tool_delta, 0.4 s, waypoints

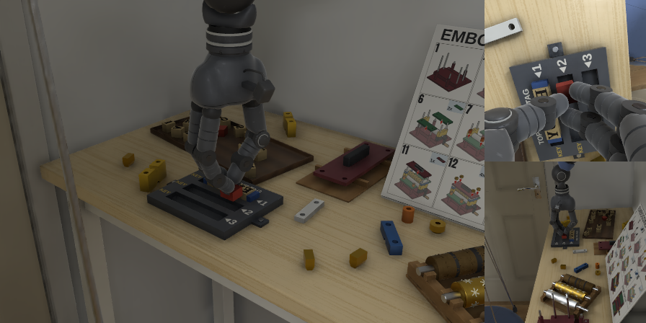R -24 360 723, -2 100 -1, -84 -2 -55, 0, tips 0 -8 176, 15 14 179, -15 5 176. Base. Camera 423, -1 43 90, 100 2 0

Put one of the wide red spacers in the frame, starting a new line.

R502499512499499503500t500509496i500489495m500497499 B500500500
